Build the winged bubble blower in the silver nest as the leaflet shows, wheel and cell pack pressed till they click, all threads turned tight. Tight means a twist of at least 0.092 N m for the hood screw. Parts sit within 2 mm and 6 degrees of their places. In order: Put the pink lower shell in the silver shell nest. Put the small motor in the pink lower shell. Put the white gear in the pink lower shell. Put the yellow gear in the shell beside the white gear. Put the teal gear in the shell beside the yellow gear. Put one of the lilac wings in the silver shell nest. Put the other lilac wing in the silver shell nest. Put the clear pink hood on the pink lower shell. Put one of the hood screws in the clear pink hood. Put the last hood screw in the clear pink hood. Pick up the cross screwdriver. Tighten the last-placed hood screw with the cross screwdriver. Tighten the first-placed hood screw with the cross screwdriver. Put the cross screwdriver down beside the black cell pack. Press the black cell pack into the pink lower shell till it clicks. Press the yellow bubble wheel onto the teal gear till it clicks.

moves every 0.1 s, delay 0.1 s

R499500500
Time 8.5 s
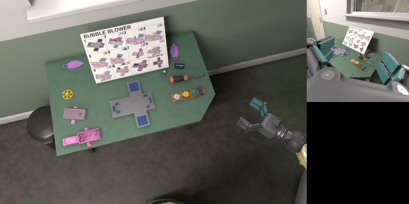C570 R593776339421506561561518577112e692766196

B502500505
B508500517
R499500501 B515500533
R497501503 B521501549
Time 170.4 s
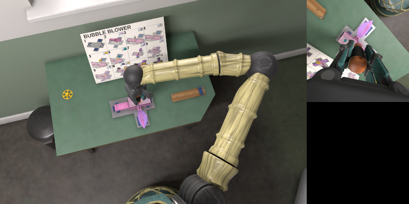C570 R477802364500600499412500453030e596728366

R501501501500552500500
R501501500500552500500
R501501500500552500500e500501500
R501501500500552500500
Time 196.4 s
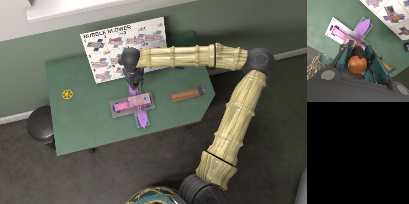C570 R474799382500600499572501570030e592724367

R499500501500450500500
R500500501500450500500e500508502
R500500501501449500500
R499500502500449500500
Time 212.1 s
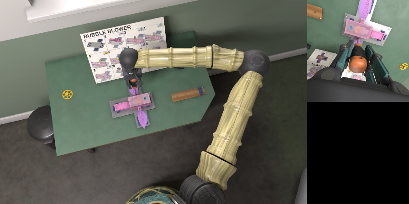C570 R473802384500600499400500496030e591730369

R502502500500552500500
R502502500500552500500
R501502499500553500500
R501502499501553500500
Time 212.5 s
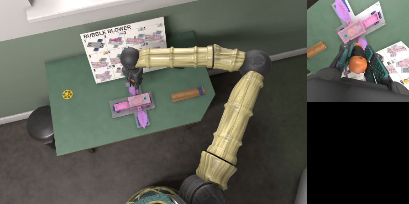C570 R473802384500600499426500567030e592729368

R501502499500552500500
R501502499500552500500e500501500
R501502499500552500500
R501502499500553500500
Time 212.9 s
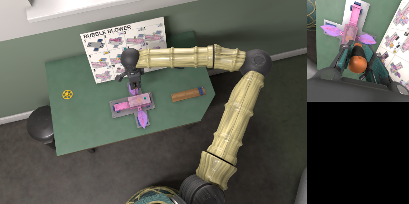C570 R474802383500600499494501600030e592729368

R501502499501553500500
R500502498501552500500
R500503498501552500500
R500503499500552500500e499499500
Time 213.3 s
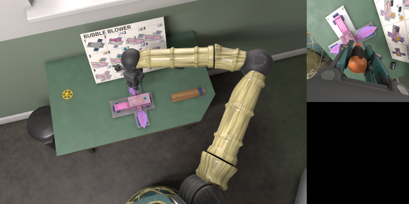C570 R474802382500600499566501575030e592726367

R500503499500552500500
R500503499501553500500
R499503498501553499500
R499503499501552499500e496497501
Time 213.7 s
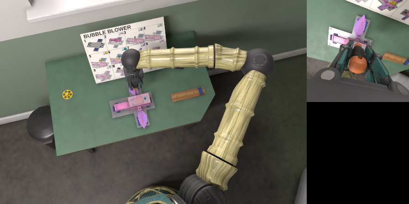C570 R474802382499600499600501506030e592725367

R499503499500552499500
R499503500500552499500
R499503499500553499500
R499503499501553499500e496495500
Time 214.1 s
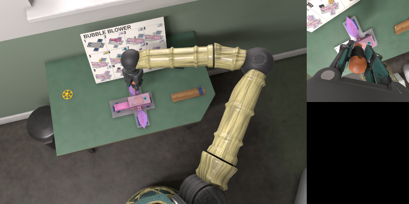C570 R473802382499600499575500434030e591723367

R499503499500552499500
R499503500500537499500
R500503500500516499500
hold
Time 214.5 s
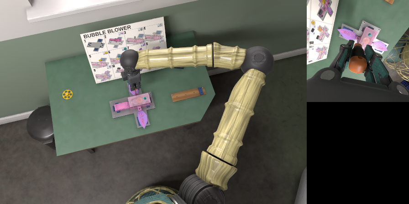C570 R473802382499600500532500405030e590721367

hold
R500498500500494499500
R500494499500486499500
R500494498500471499500e501504501
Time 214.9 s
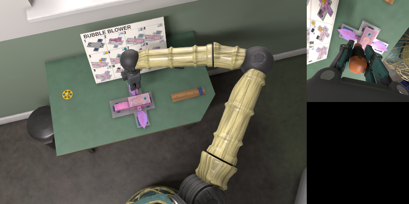C570 R473801382500600499541499409030e590721367

R500496498500457499500
R501499499500451499500
R501499500500450500500
R502499499500450500500
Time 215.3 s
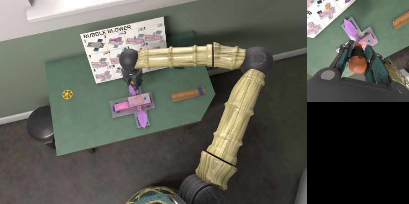C570 R473800382501600499590499456030e591723367

R502499500500450500500e504507500
R501499500500449500500
R501500501500449500500
R501500501500449500500
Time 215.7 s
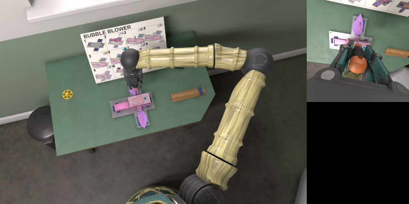C570 R474800382500600500595500531030e592725367

R501499501500450500500
R500499501500450500500e501506501
R500499502500449500500
R500500502500449500500
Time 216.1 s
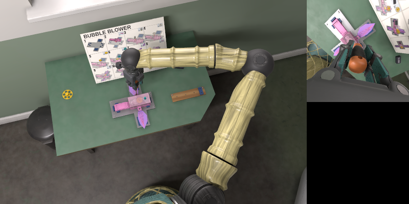C570 R474800383500600499548500588030e593727367

R499500501500449500500
R498499501500449499500e499505502
R498499501500450499500
R499500501500450500500
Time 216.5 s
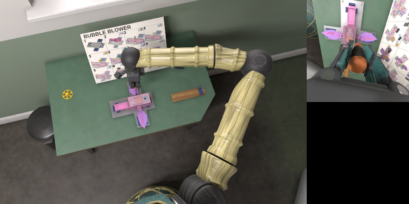C570 R474800383501600499474501597030e592729368

R498499501500449500500
R498499500500449500500
R497499500500450500500
R498500499500449500500e498506502
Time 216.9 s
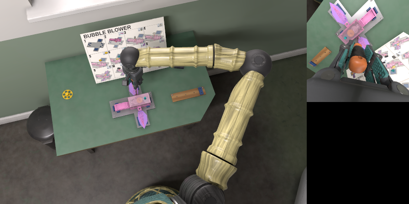C570 R473800384500600499414500552030e592729368

R498499499500449500500
R498500499500450500500
R497499498500449500500
R498500497500450500500
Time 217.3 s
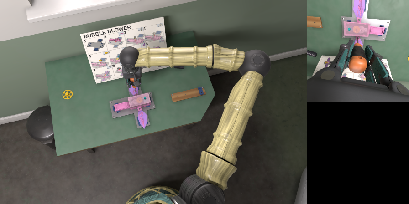C570 R472800384500600499402500478030e591730369

R499500498500465500500
R500499499500485500500
hold
hold
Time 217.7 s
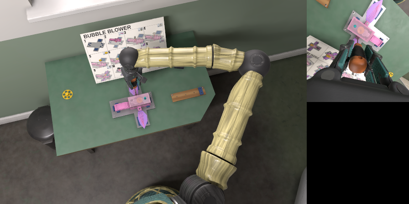C570 R472800383500600499414500448030e591731369

R499501500
R499503500
R499505499
R500505499501503500500
